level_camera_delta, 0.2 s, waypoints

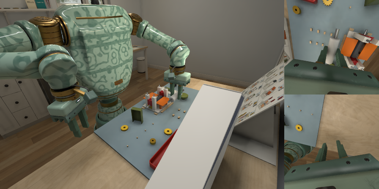R -213 290 320, 0 100 0, -21 0 -98, 31. L 143 337 574, 1 100 0, -75 1 66, 27. Base. Camera 450, -3 49 87, 100 7 0

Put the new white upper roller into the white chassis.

R500500500500500500500 L466475530501500501473 B500500500
